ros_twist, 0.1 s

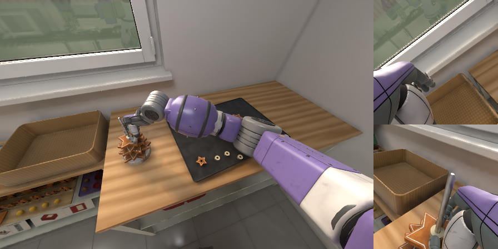R 468 179 106, -24 33 -91, 81 59 0, 8, tips 18 30 106, 18 63 108, 6 44 66, -10 42 59. L 441 447 345, 0 -1 -100, -99 -17 0, 96, tips 15 12 123, 21 -106 124, 4 -106 125, -13 -107 122. Base. Camera 142 -10 508, 68 -9 -73, -13 -99 0

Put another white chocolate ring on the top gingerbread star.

right_twist: {linear: {x: 0.000, y: 0.000, z: 0.000}, angular: {x: 0.00, y: 0.00, z: 0.00}}
right_gripper: {position: 0.008}
right_thumb: {thumb_x: 0.003, thumb_y: -0.019, thumb_z: 0.007}
right_index: {index_x: 0.000, index_y: 0.020, index_z: 0.000}
right_middle: {middle_x: 0.000, middle_y: 0.000, middle_z: 0.000}
right_ring: {ring_x: 0.000, ring_y: 0.000, ring_z: 0.000}
left_twist: {linear: {x: 0.000, y: 0.000, z: 0.000}, angular: {x: 0.00, y: 0.00, z: 0.00}}
left_gripper: {position: 0.096}
left_thumb: {thumb_x: 0.000, thumb_y: 0.000, thumb_z: 0.000}
left_index: {index_x: 0.000, index_y: 0.000, index_z: 0.000}
left_middle: {middle_x: 0.000, middle_y: 0.000, middle_z: 0.000}
left_ring: {ring_x: 0.000, ring_y: 0.000, ring_z: 0.000}
cmd_vel: {linear: {x: 0.000, y: 0.000}, angular: {z: 0.00}}
